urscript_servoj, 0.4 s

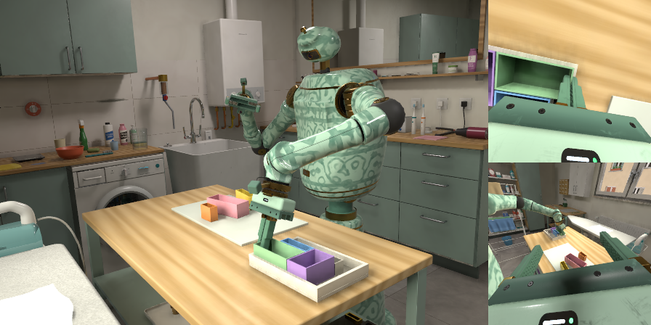R joints 32 34 -5 142 -111 71 -46, 374 -86 350, 30 95 -7, 92 -27 30, 110. L joints 86 73 -97 82 -119 65 16, 520 542 49, 32 11 -94, 34 -94 0, 2. Torso joints 338. Base. Camera 796 1390 425, -27 -94 -19, -96 28 -5
servoj([0.5514, 0.5989, -0.0875, 2.4775, -1.9344, 1.2356, -0.8034]) # right
rq_move(0) # right
servoj([1.4984, 1.2807, -1.6872, 1.4289, -2.0837, 1.1325, 0.2739]) # left
rq_move(250) # left
set_torso([0.338])
set_base([0.000, 0.000, 0.0000])

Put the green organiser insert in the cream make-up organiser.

servoj([0.5514, 0.5990, -0.0864, 2.4785, -1.9340, 1.2360, -0.8027]) # right
servoj([1.4965, 1.2803, -1.6876, 1.4292, -2.0842, 1.1298, 0.2764]) # left
rq_move(220) # left
